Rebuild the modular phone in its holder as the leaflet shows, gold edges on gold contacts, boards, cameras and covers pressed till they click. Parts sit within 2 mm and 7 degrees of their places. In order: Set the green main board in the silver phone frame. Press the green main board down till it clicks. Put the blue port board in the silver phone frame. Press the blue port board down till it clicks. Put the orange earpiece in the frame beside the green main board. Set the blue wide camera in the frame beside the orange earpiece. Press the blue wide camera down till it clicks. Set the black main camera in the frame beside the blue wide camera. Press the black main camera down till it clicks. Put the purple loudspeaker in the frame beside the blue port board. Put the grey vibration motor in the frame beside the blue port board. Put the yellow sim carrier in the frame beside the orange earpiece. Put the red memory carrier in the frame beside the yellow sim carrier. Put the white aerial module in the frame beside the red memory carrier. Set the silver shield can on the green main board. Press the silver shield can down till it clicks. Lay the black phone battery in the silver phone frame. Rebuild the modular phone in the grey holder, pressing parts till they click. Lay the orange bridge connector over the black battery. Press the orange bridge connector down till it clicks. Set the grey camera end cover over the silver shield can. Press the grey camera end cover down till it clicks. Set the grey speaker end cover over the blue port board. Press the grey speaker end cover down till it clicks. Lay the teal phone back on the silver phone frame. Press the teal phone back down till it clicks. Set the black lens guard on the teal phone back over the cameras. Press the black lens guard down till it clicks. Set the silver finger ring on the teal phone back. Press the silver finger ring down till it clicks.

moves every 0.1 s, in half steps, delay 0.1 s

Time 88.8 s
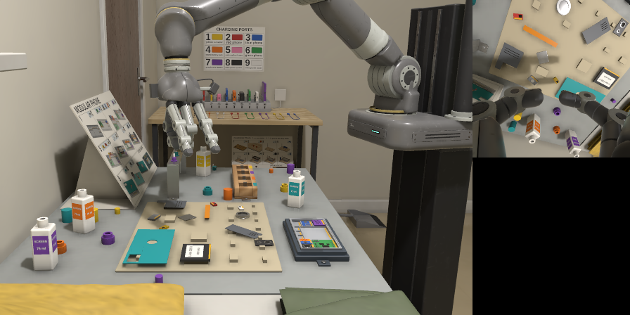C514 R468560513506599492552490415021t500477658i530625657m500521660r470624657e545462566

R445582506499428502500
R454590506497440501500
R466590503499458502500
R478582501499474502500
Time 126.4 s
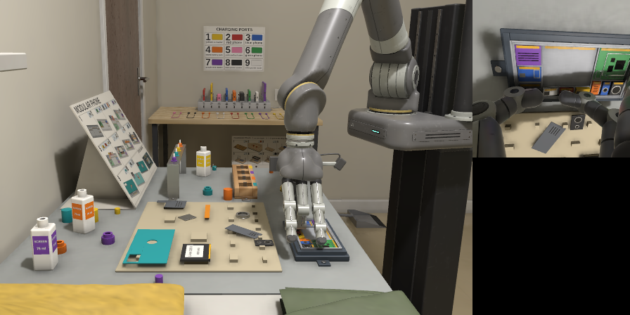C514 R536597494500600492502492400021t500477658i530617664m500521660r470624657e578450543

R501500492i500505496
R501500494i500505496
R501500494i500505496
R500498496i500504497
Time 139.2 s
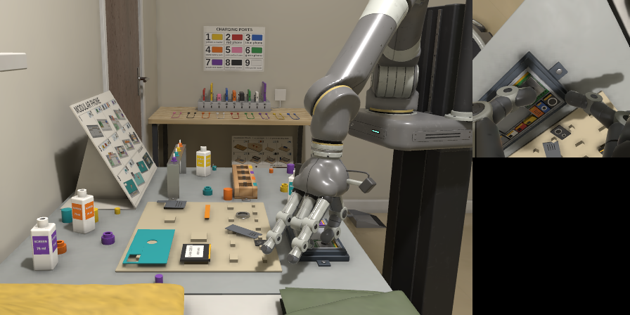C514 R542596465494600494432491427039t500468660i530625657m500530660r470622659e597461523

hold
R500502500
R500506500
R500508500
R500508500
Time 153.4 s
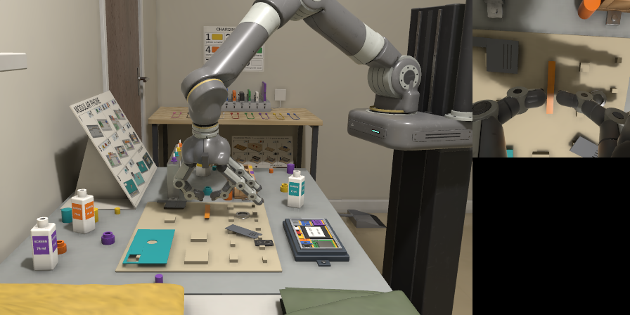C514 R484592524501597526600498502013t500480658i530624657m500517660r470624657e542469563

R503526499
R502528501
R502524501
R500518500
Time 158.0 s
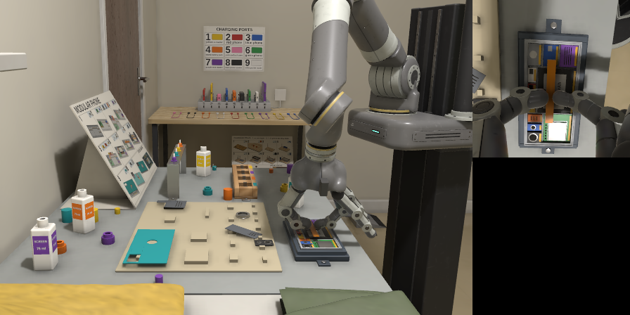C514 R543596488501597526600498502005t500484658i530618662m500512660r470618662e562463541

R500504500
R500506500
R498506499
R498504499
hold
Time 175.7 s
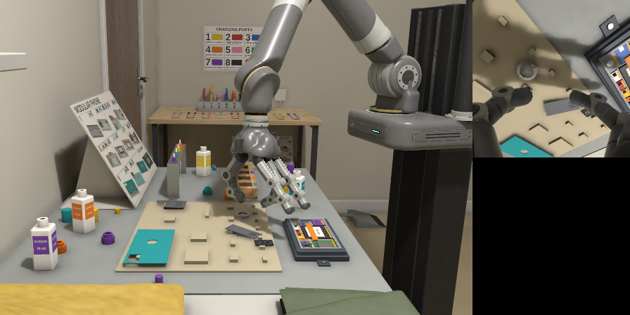C514 R508589512497599490571495430051t500462660i530625657m500536662r470624657e554450573

R391500559500558509500
R392502558500558509500
R397504556500556509500
R411506549502548510500
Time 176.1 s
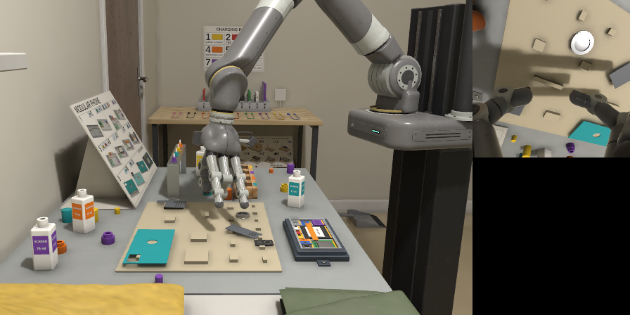C514 R481590528487599494528498404051t500462660i530625657m500536662r470624657e549455574

R427506538503538508500
R447508527502528505500
R466510518500518504500
R483506508501510503500
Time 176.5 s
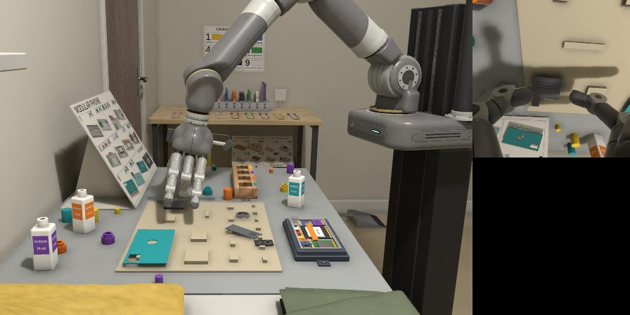C514 R466591536482598499501499400051t500462660i530625657m500536662r470624657e545459571

hold
hold
R502500501
R502502501
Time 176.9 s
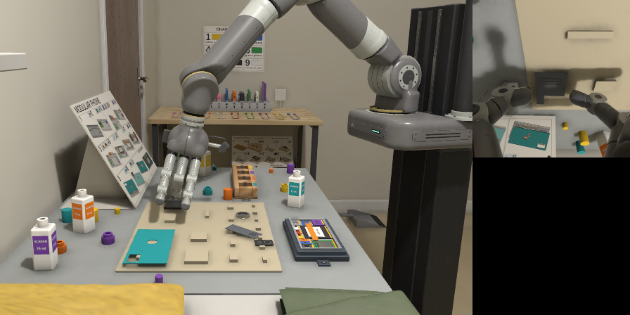C514 R465592536481598500498500400051t500462660i530625657m500536662r470624657e545460571

R501516498
R501528498
R501530498
R502524501
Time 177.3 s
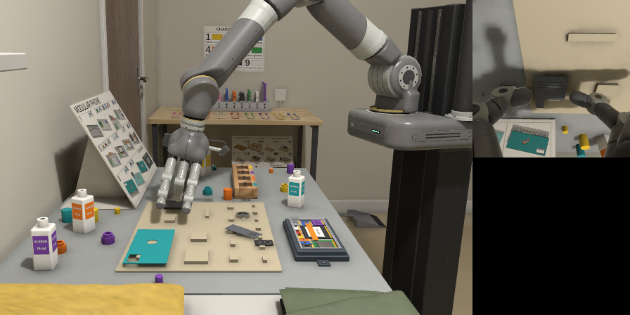C514 R465596536481598500498500400051t500462660i530625657m500536662r470624657e544462570

R502516501
R500510500
R500506500
hold
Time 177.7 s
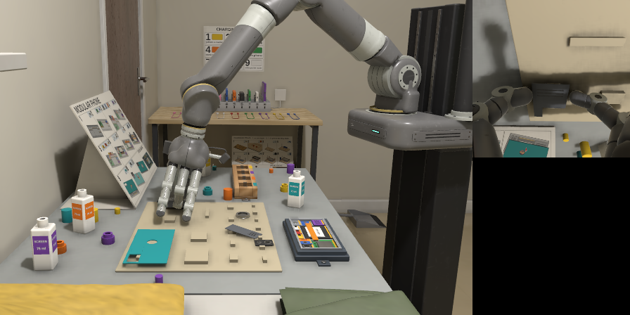C514 R466599536481598500498500400051t500462660i530625657m500536662r470624657e543464569

hold
hold
Rt500506498m500495498
hold
hold
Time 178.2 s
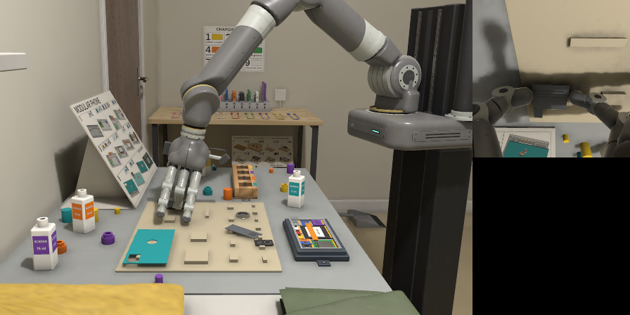C514 R466599536481598500498500400047t500464660i530625657m500534661r470624657e543464569

Rm500496499
Rt500498501i500498502m500497499r500499501
Ri500496503r500496503
Rr500495505
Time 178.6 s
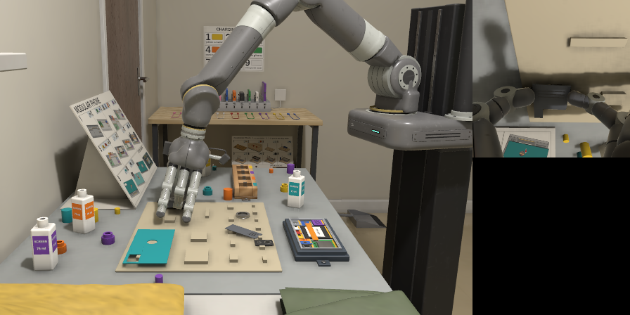C514 R466599536481598500498500400044t500464660i530623658m500532660r470623658e543464569

R500496500t500500499i500497503r500495505
R500490500t500501498i500496503r500496503
R500484500r500499500
R499478502r500501499
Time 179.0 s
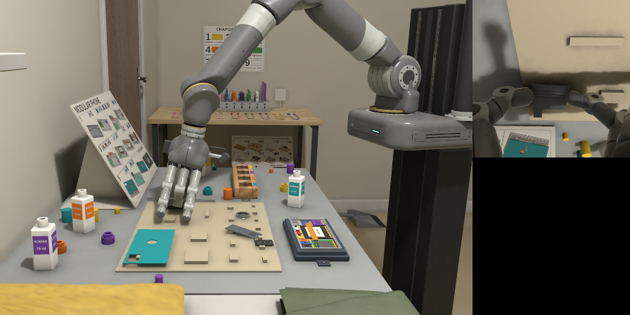C514 R466598536481598500498500400045t500463659i530619662m500531660r470617663e543463569

R500472500i500499501r500499501
R500476500
hold
R500498500
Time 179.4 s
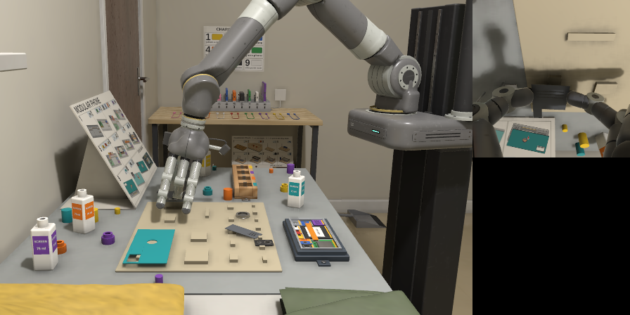C514 R466593536481598500498500400045t500463658i530617663m500531660r470617664e545460570

hold
hold
R516498487
R536496472500498500500
R561496455
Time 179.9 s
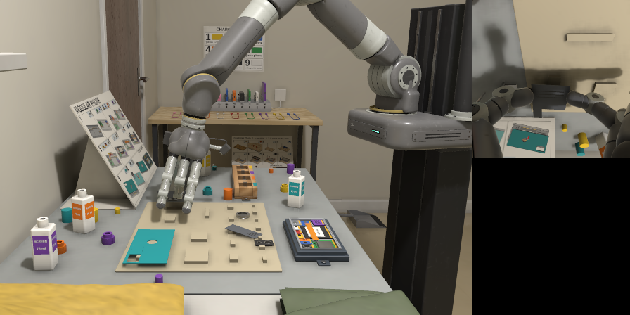C514 R467593535481598500498500400045t500463658i530617664m500531660r470616664e546460570

R579498443e545476456
R590500434
R594500430500498500500
R597500429
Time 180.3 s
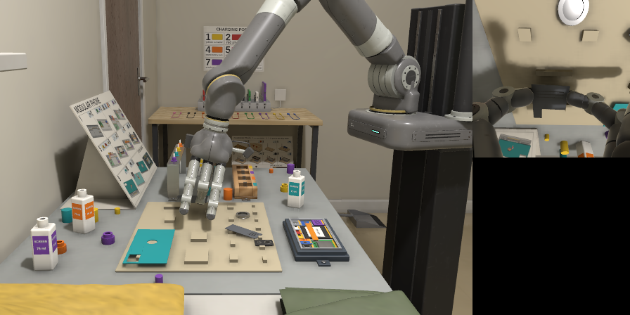C514 R483592523481598500499500400045t500463658i530617664m500531660r470616664e554455562

R597500429500498500500
R597500429
R597500429501498498500
R597500429
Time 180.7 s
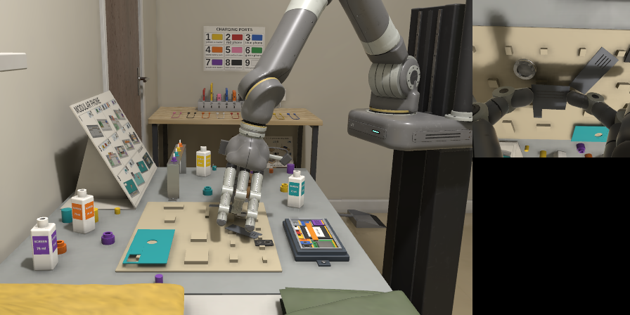C514 R506592505481598499500500400045t500463658i530617664m500531660r470616664e569451550

R597502429500498500500
R597500429500496500500
R596500430
R592500433
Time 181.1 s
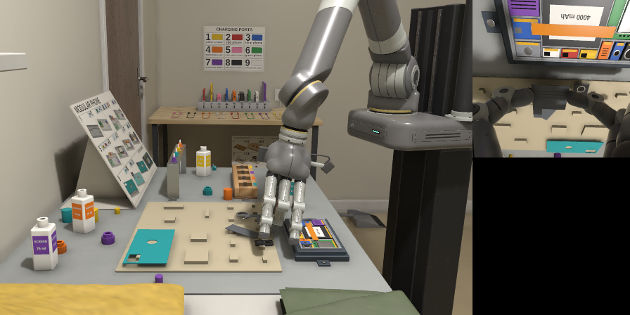C514 R525593491481598499502500400045t500463658i530617664m500531660r470616664e577450543

R588502434498498499500
R578502442
R561502455
R541506470
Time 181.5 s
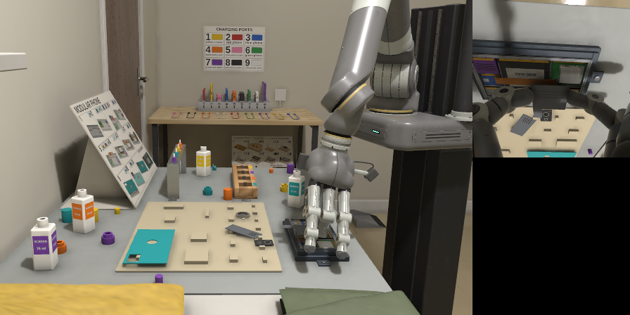C514 R545593475481598499503499400045t500463658i530617664m500531660r470616664e588452535

R522510484
R509508493
hold
hold
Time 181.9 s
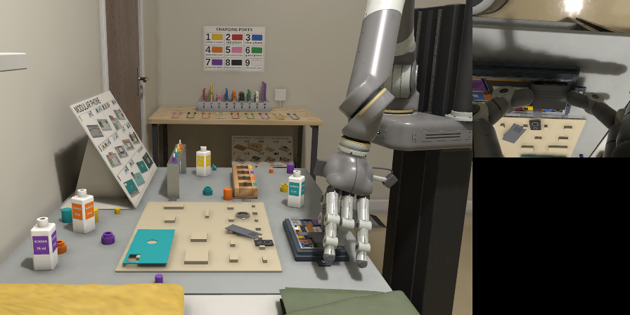C514 R550595472481598499503499400045t500463658i530617664m500531660r470616664e590453533

hold
R500504500499500502500
R500506500
R500506500
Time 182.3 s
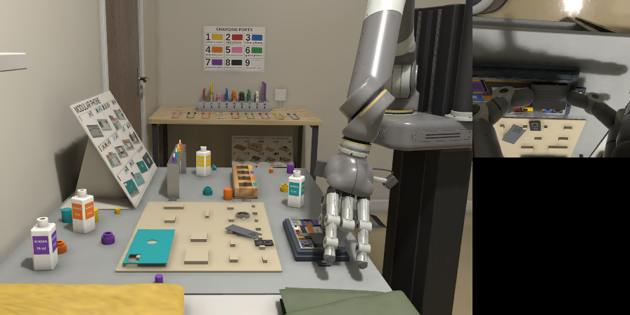C514 R550595472480598498503499400045t500463658i530617664m500531660r470616664e590453532

R497504501
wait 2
R500500500
hold
Rt500501500
Rm500499500
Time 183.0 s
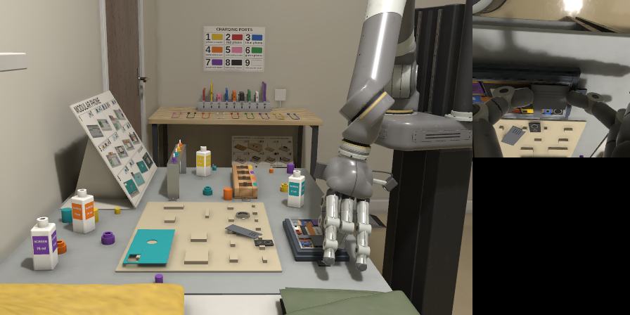C514 R549596472480598498503499400045t500463659i530617664m500531660r470616664e590454532

Rt500499501m500501500
Rt500498504m500503500
Rt500497504
Rt500500501i500504497m500504502r500504497
Rt500500499i500505496r500505495
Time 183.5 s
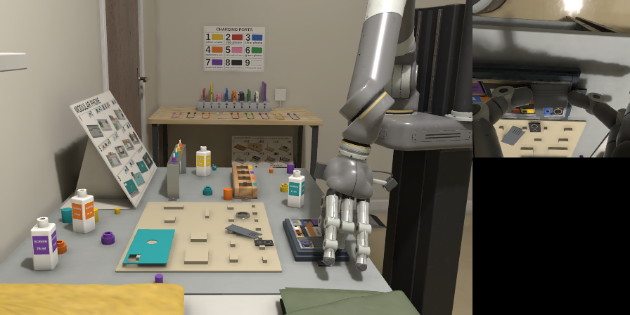C514 R549596472480598498503499400049t500462661i530617664m500533660r470616664e590454532

Rt500501498
Rt500500499i500503497r500504497
R500496500i500503497r500504497
R500494500r500503498
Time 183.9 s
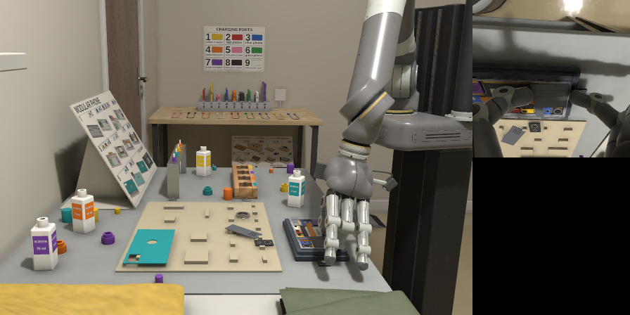C514 R549596472480598498503499400050t500462660i530622660m500536662r470623659e590453532

R500488500i500502498
R499484502
Ri500501499
hold
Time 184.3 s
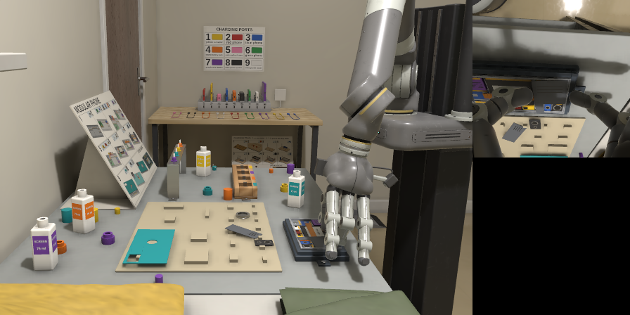C514 R549593472480598498503499400051t500462660i530624657m500536662r470625657e590452534

hold
hold
R483496508501500494500t500504498m500496498
R463496519502500486500t500502499i500500501m500497499
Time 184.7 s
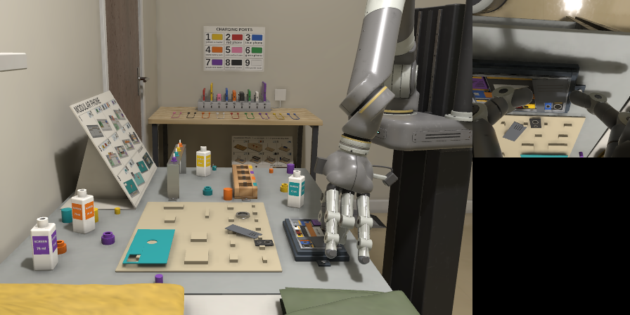C514 R549593472481598498503499400050t500462660i530624657m500536662r470624657e588452534

R444498528502500479500t500506498i500496504m500491497r500497502
R439504530501500477500t500499500i500500501m500499500r500500499
R448508525500500480500t500506497i500496503m500492496r500498501
R463512519502502486500t500500499i500502498m500502500r500503498
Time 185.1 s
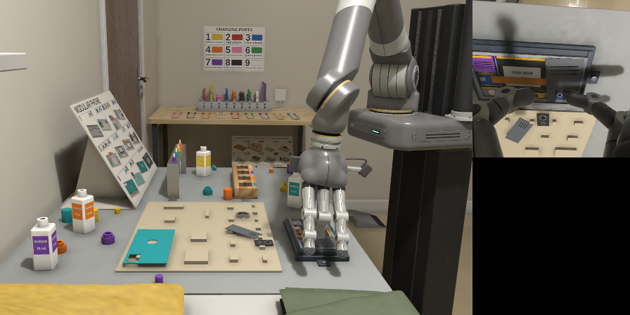C514 R538594478495600500503500400041t500465658i530624658m500530660r470622658e573455540

R483512508501502492500t500502499i500501499m500497498r500501500
R495512502t500499501i500503497m500504502r500502499
R499508502i500505496m500503501
hold
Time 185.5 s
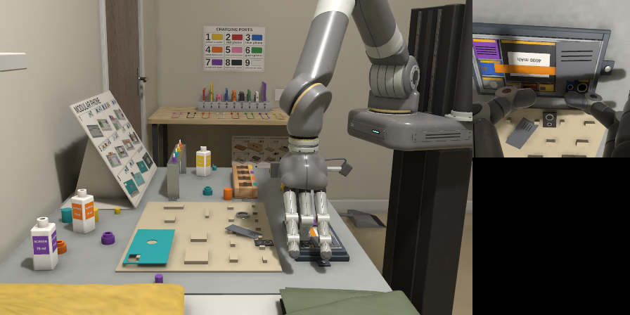C514 R535596480500600500503500400038t500467657i530621661m500529659r470625657e569457541

R501502503
R500502504i500504496
R499500506
R499500506
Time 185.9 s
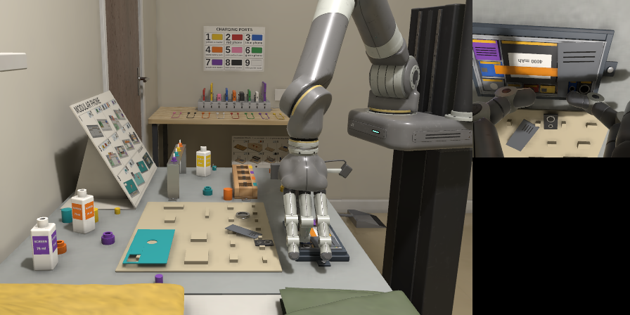C514 R535597480500600500503500400042t500466658i530623659m500532660r470624658e569457541

Ri500504496
hold
R501498498
R500496496
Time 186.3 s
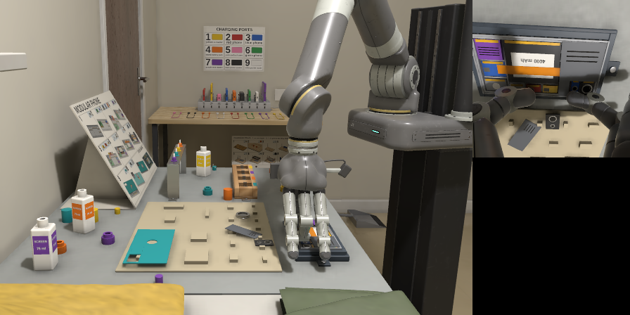C514 R535597481500600500503500400042t500466658i530622660m500532660r470624658e569457541

R500492496
R501486498500502500500
R506480496500514500500
R510480491498532499500
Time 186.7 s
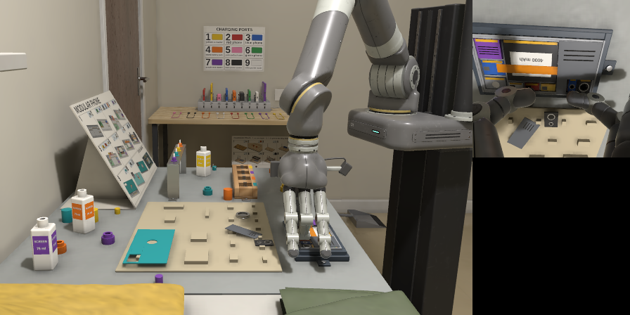C514 R535595480500600500502500400042t500466658i530622660m500532660r470624658e570456541

R518484484497558501500
R523488477497580501500
R530492472497590501500
R528496471497594503500
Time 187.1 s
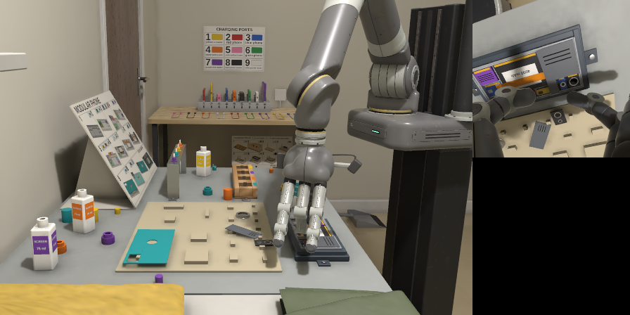C514 R538591477499600498461498408042t500466658i530622660m500532660r470624658e576454539

R528500471496596505500
R530504472496592505500e565508461
R526506474498582504500
R523508477499568502500
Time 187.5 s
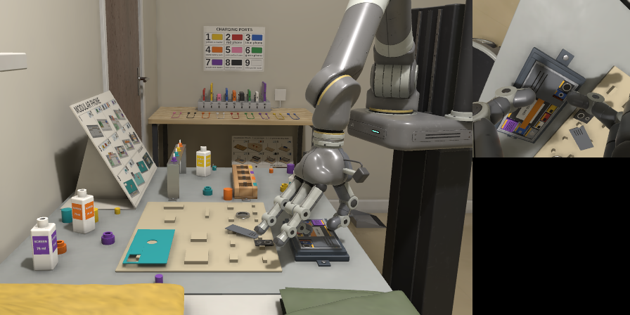C514 R545591469495600498407495464042t500466658i530622660m500532660r470624658e592456529

R513512484499548502500
R508516491499532502500
R506518496499516502500
R503514499
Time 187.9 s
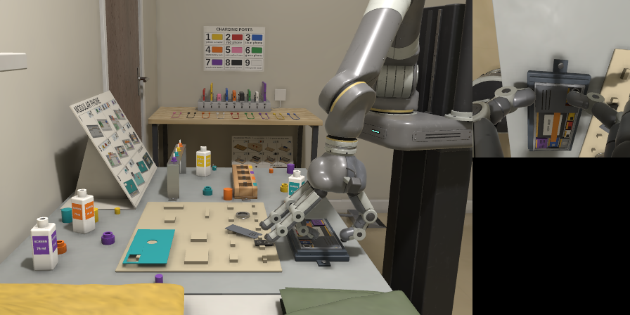C514 R548594466494600500400494496042t500466658i530622660m500532660r470624658e596458526

R499508502
hold
R497502501
R496500500
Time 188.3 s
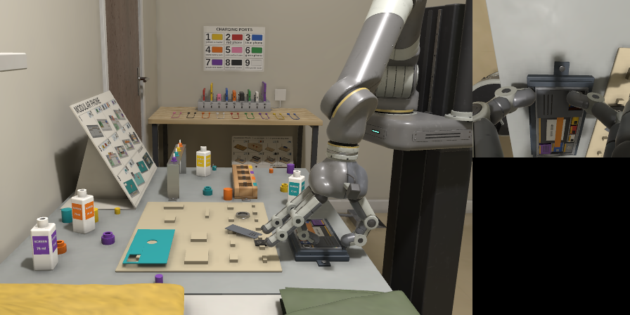C514 R548596466493600500400493497042t500466658i530622660m500532660r470624658e596460525

R496500500
R496500500
hold
hold
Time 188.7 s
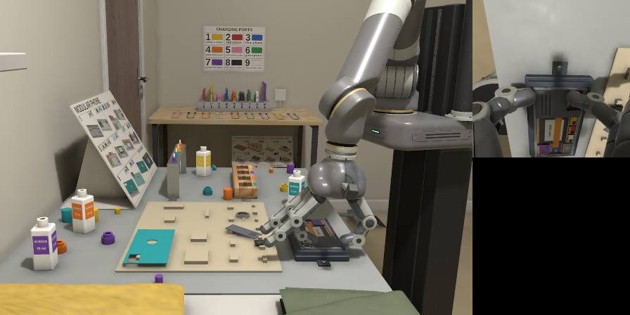C514 R547596466493600499400493497042t500466658i530622660m500532660r470624658e595460525

R503498499
R504496500
R504492502
R502486501
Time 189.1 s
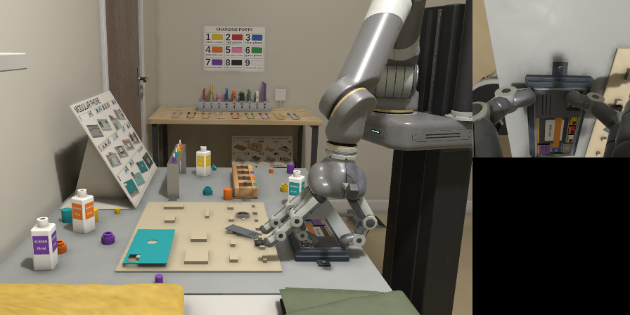C514 R548596466493600499400493497042t500466658i530622660m500532660r470624658e596460525

R500478500
R500476500
R499484502
hold
